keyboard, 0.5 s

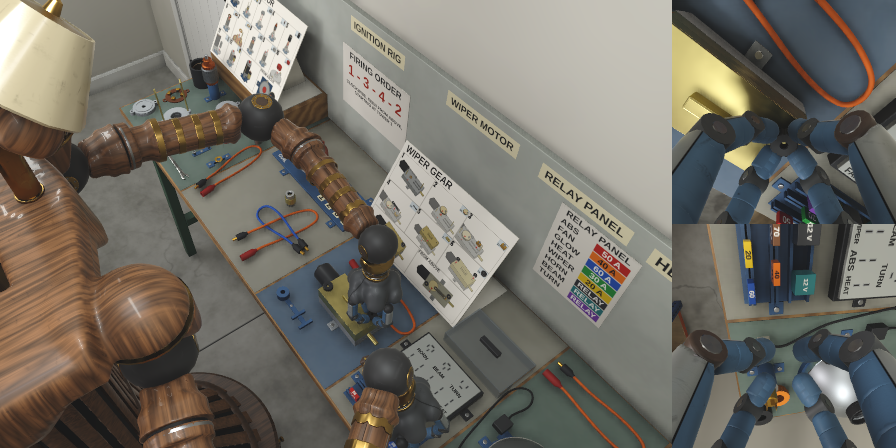R 142 1179 405, 24 97 -1, 96 -24 -17, 30, tips 0 -25 179, 25 0 179, 0 25 179, -25 0 179. L 73 1254 716, -1 100 -1, 86 1 51, 18, tips 0 19 178, 19 -1 178, -1 -18 179, -18 0 178. Base. Camera 1338, -1 78 62, 100 1 0

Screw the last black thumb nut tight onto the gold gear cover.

L> s1 e52 x15
